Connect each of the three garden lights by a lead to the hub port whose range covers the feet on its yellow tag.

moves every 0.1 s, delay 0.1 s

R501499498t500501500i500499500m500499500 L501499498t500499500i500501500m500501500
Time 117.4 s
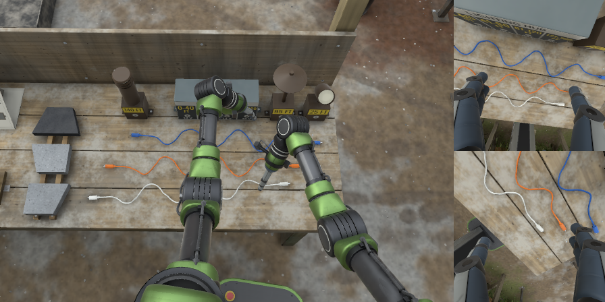C569 R540826360499600500553500585126t500425646i512574647m488574647e573752293 L506818404501600503600499510126t500575645i512426647m488426647e485749314

R507497499502503499500t500509500i500491500m500491500 L500497498501499501500t500491500i500509500m500509500
R516495499505508498500t500512500i500488500m500488500 L499496498502497503500t500488500i500512500m500512500
R529491500508515496500t500511500i500489500m500489500 L499493497504495506500t500489500i500511500m500511500
R539489500511520494500t500510499i500490499m500490499 L499491496506493508500t500489500i500511500m500511500
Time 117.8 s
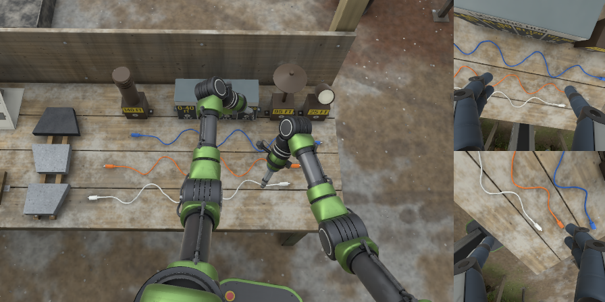C569 R544825360502600505559495580109t500436646i512562647m488562647e576757288 L505817404498600505599501512110t500564646i512437647m488437647e486751312

R547486501513524492500t500511500i500489500m500489500 L498489495507491510500t500489500i500511500m500511500
R551485501515527491500t500511500i500489500m500489500 L497488495508489511500t500489500i500511500m500511500
R553484501515528491500t500512500i500488500m500488500 L496487496509488512500t500489500i500511500m500511500
R553484502515528491500t500511500i500489500m500489500 L496488496509488513500t500489500i500511500m500511500
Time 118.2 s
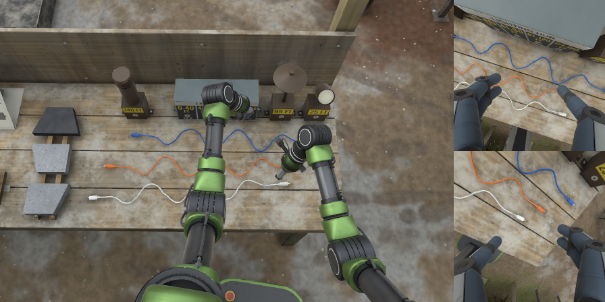C569 R561820362515597519579477557085t500449646i512550647m488550647e583766276 L504813403485598512596512525085t500552646i512449647m488449647e488758305

R553485502515528491500t500511500i500489500m500489500 L496487497510487513500t500489500i500511500m500511500
R553485503516528491500t500511500i500488500m500488500 L496487497510487513500t500489500i500511500m500511500
R552485503516528491500t500512500i500488500m500488500 L496486497510487513500t500489500i500512500m500512500
R552485503516528491500t500512500i500488500m500488500 L496487496510488514500t500488500i500512500m500512500
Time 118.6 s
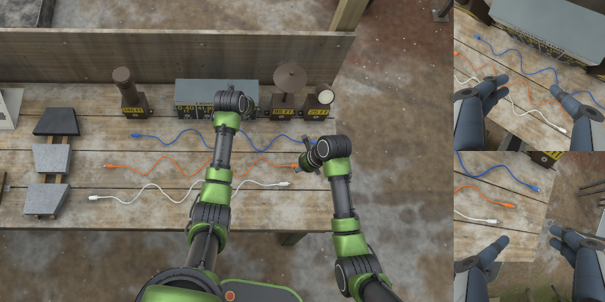C569 R579815363532591528589461522058t500462646i512537647m488537647e588771267 L502809403468593519588522541059t500539646i512462647m488462647e491762299

R552485503515528491500t500512500i500488500m500488500 L496487496510488514500t500488500i500512500m500512500
R553485503515528491500t500513500i500488500m500488500 L496487496510488513500t500487500i500513500m500513500
R552485503515528491500t500505499i500496499m500496499 L496487497509487513500t500498499i500502499m500502499
R553485504516528490500t500515495i500488497m500488497 L495488497509487513500t500489497i500509498m500509498
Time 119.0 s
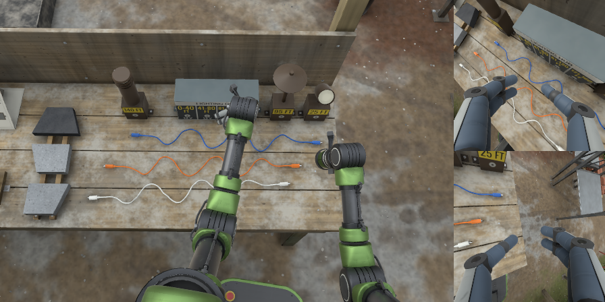C569 R598809365551581529586452485032t500475646i512524647m488524647e590774261 L500805402450584523577530556033t500526646i512475647m488475647e494764295

R552485504516528490500t500503499i500498499m500498499 L495488497509487514500t500495500i500505500m500505500
R552485504516528490500t500513496i500490497m500490497 L495488497510487514500t500490498i500508499m500508499
R552484504516528491500t500497502i500500501m500500501 L496488497510488513500t500482493i500515496m500515496
R552485504515528491500t500505499i500495499m500495499 L496487497510488513500t500496499i500503499m500503499
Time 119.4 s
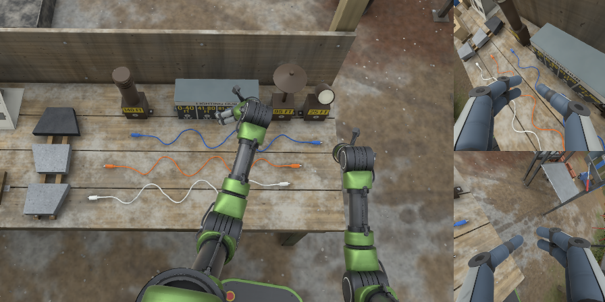C569 R616804367568570523569449449015t500485643i512517644m488517644e592774260 L498801401434572523562534571016t500516643i512483645m488483645e498765293

R552485505515528491500t500495503i500504502m500504502 L496488497509489512500t500505502i500497501m500497501
R552485505515528490500t500496502i500502502m500502502 L496489498508489511500
R551485505515527490500 L496491498507490510500
R548486504515525491500i500501501m500501501 L496492498506491509500t500503501
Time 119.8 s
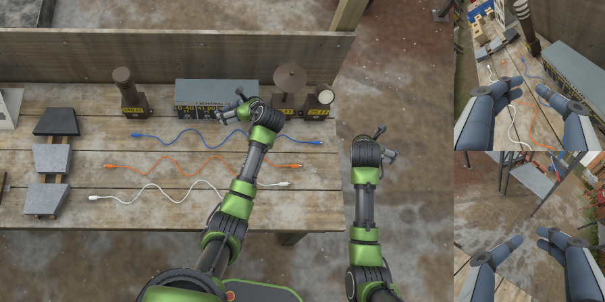C569 R635799368580559509542455421023t500480645i512520647m488520647e594773264 L496797401423560520547534581022t500520645i512481646m488481646e501764294

R543487504513523492500 L497493498505493508500
R537489503511519493500 L497493498505494507500
R529490502509515495500 L498494498504496505500
R521493501507511496500 L498496498503496504500
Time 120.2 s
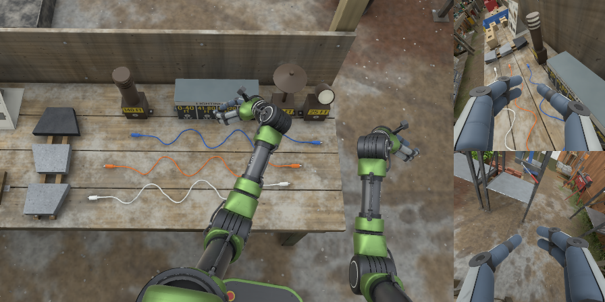C569 R649795370585552496517465408024t500479646i512520647m488520647e596770270 L495795400416552517538533586023t500521645i512480646m488480646e503763295

R513495501504507497500
hold
hold
L499499499
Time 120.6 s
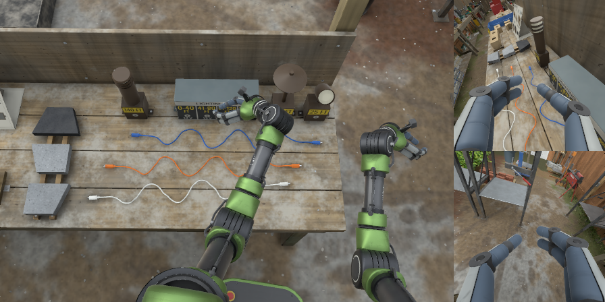C569 R652794370586550493511467406024t500479646i512520647m488520647e597769272 L495794400415550516535533588023t500521645i512480646m488480646e503762295

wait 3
R499499498 L499499498
R499498497
L499498497
hold
L499499498
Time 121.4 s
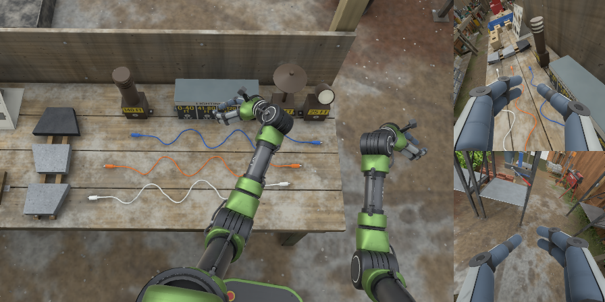C569 R652794370586550493511467406024t500479646i512520647m488520647e597769271 L495794400415550516535533588023t500521645i512480646m488480646e503763295

hold
hold
B500501501
B503508504
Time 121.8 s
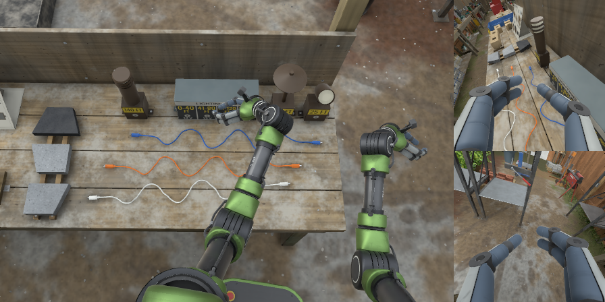C569 R652794370586550493511467406024t500479646i512520647m488520647e596769271 L495794400415550516535533588023t500521645i512480646m488480646e503763295

B507521510
L497500500 B511536516
B514548522
B517556526
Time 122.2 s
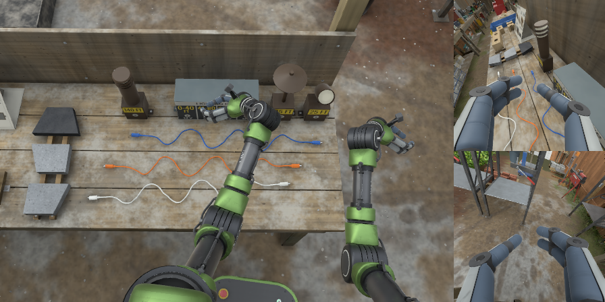C569 R635794380586550496515468407024t500479646i512520647m488520647e582769280 L476793403414550512532533589023t500521645i512480646m488480646e487763300

B518559528
B517557528
B515552525
B513543521
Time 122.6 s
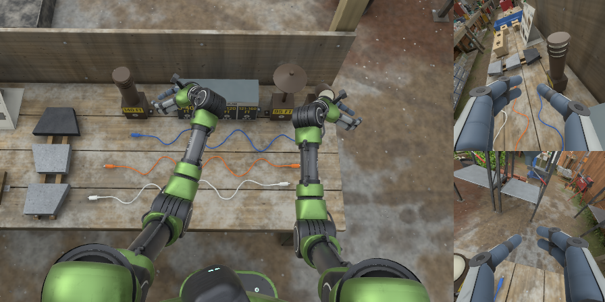C569 R596794399587549503522467408024t500479646i512520647m488520647e554769293 L436794409414551505525533591023t500521645i512480646m488480646e458763306

B510531515
B505517509
hold
hold
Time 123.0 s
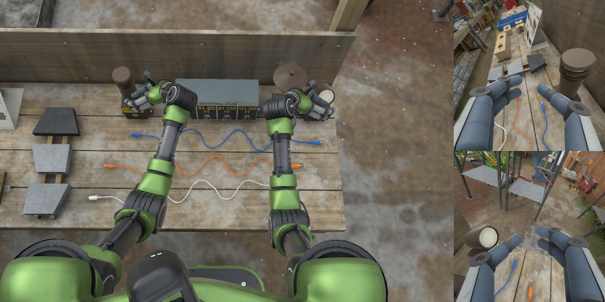C569 R582794404587549506525467409024t500479646i512520647m488520647e543769298 L422794410414551503522533592023t500521645i512480646m488480646e447763307

hold
hold
hold
hold
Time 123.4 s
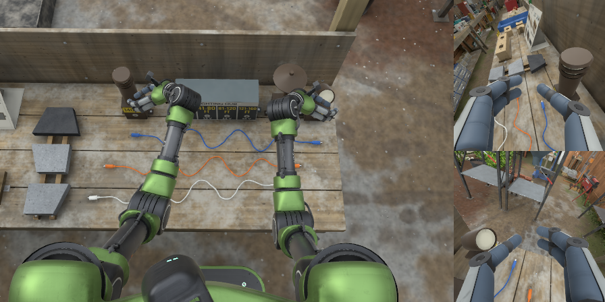C569 R585794403586550506525467409024t500479646i512520647m488520647e544769298 L424793409413550503522533592023t500521645i512480646m488480646e448763307

hold
hold
hold
hold
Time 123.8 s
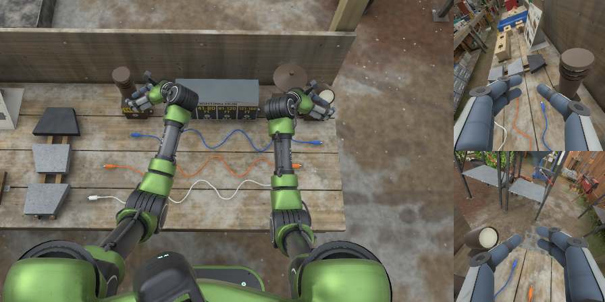C569 R583794404587550506525467409024t500479646i512520647m488520647e543769298 L423794410414550503522533592023t500521645i512480646m488480646e448763307

R501500499 L501500499
R499503499e500503503 L499504499e500503503
R499509499e500509503 L498509499e500508503
R499515499e500516502 L498515499e500515502
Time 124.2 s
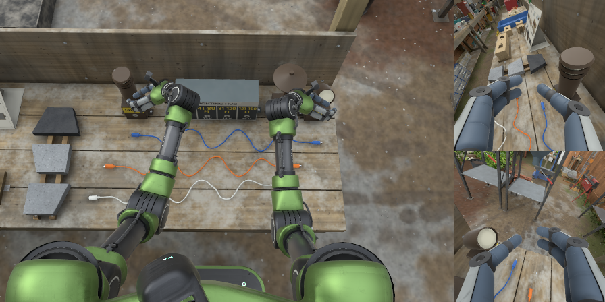C569 R584795404587550506525467409024t500479646i512520647m488520647e544770298 L423795410413550503522533592023t500521645i512480646m488480646e448764307

R499520499e500521502 L499520499e500520502
R500526499e500524502 L500526499e500523502
R500531499e500525502 L501531499e500525502
R500531499e500526502 L500531498e500525502
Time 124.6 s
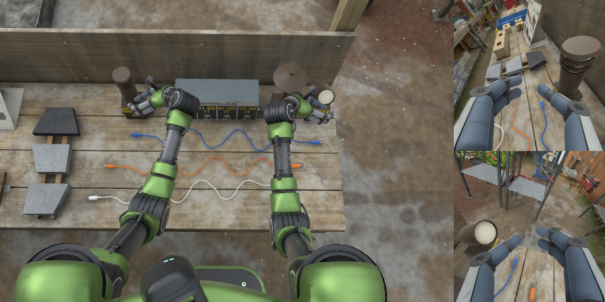C569 R584804404587550506525467409024t500479646i512520647m488520647e543778298 L423804410414550503522533592023t500521645i512480646m488480646e448772307

R500528499e500526502 L500528499e500525502
R500525499e500526502 L500525499e500525502
R499525499e500526502 L500525499e500525502
R500525499e500526502 L500526499e500525502
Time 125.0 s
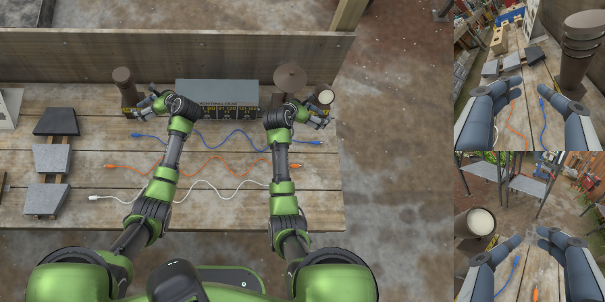C569 R584814404587550506525467409024t500479646i512520647m488520647e544788298 L423814410413550503522533592023t500521645i512480646m488480646e448781307

R500526499e500526502 L500526499e500525502
R500525499e500526502 L499525499e500525502
R500526499e500526502 L499525499e500525502
R499526499e500526502 L499526498e500525502
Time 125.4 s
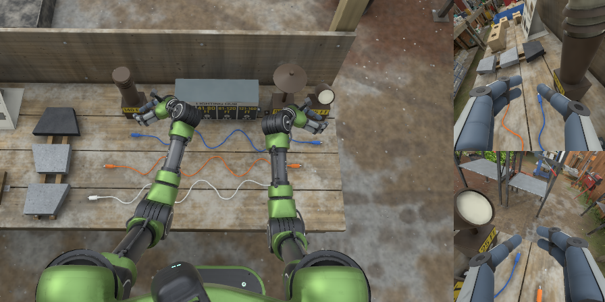C569 R584823404587550506525467409024t500479646i512520647m488520647e544797298 L423823410413550503522533592023t500521645i512480646m488480646e448790308

R499525499e500525502 L500526498e500525502
R499525499e500525502 L500526498e500525502
R500525498e500525502 L500526499e500525502
R500526498e500525502 L500526499e500525502
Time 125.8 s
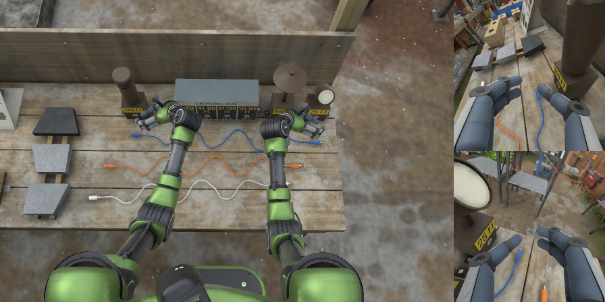C569 R583832404587550506525467409024t500479646i512520647m488520647e543806298 L423832410414550503522533592023t500521645i512480646m488480646e448799307

R500525499e500525502 L500525499e500524502
R500524499e500525502 L500524499e500524502
R500524499e500525502 L500524499e500524502
R500524499e500525502 L499524499e500525502
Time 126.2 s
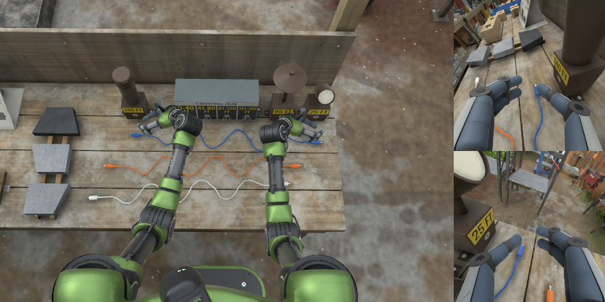C569 R584841404587550506525467409024t500479646i512520647m488520647e544815298 L423841410413550503522533592023t500521645i512480646m488480646e448808307

R500524499e500525502 L499524499e500525502
R500525499e500525502 L499525499e500525502
R500523499e500525502 L500524499e500525502
R499520499e500525502 L500520499e500525502
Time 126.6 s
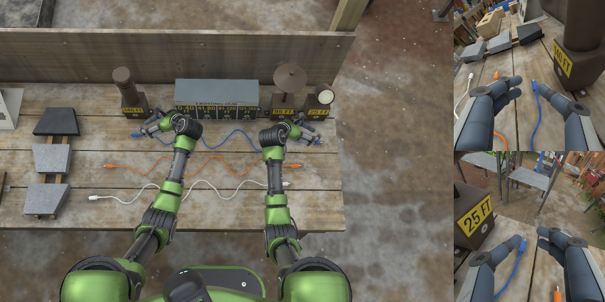C569 R584850404587550506525467409024t500479646i512520647m488520647e544824298 L423850410413550503522533592023t500521645i512480646m488480646e448817307

R499514499e500520502 L500514499e500520502
R499508499e500512502 L500508499e500512502
hold
hold
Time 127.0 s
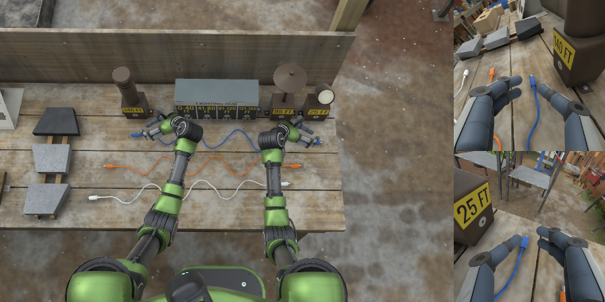C569 R583854404587550506525467409024t500479646i512520647m488520647e543829298 L423854410414550503522533592023t500521645i512480646m488480646e448823308

hold
R503507500500502500500t500504500i500495500m500495500 L492505499t500496500i500504500m500504500
R506513501500504500500t500508498i500494498m500494498 L484510500
R508519501500505500500t500503500i500496500m500496500 L478515501t500496500
R507520501500505500500t500508497i500493498m500493498 L476517502t500493498i500505499m500505499
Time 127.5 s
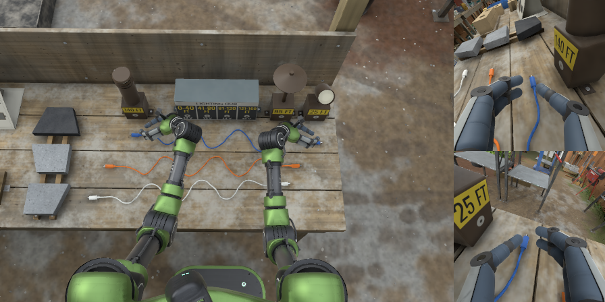C569 R585856404587550503522467408015t500484645i512516646m488516646e544828300 L420856410413550503522533592017t500518645i512483646m488483646e446823307

R506520500500505500500t500514494i500488496m500488496 L477518501t500499500i500501500m500501500
R505518500t500499500i500501500m500501500 L480518500t500494498i500504499m500504499
R504516500501503500500t500495502 L487517500t500502501i500499501m500499501
R503514500t500491504 L493517500
